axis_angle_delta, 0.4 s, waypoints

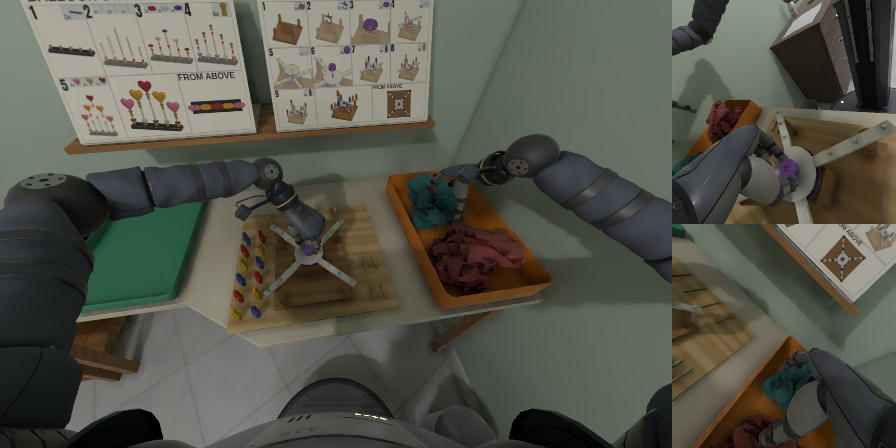R 564 -286 221, 0 1 -100, 95 32 0, 92, tips 15 -7 124, 24 101 125, 6 100 125, -10 40 66, -21 40 60. L 479 75 129, 0 0 -100, 51 86 0, 10, tips 18 -29 124, 15 -65 125, 6 -45 63, -10 -43 56, -22 -41 51. Base. Head 0 49. Camera 129 0 630, 66 0 -75, 0 -100 0

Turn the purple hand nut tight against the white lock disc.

right position: 0.0 0.0 0.0; gripper: 9.2; thumb: 0.0 0.0 0.0; middle: 0.0 0.0 0.0; little: 0.0 0.0 0.0
left position: -0.1 0.0 0.1; rotation: 0.00 0.01 -1.00 3.9; gripper: 0.0; thumb: 0.0 -3.5 -1.6; index: 0.7 3.6 -1.8; ring: 0.0 0.0 0.0; little: 0.0 0.0 0.0
base: 0.0 0.0 0.0
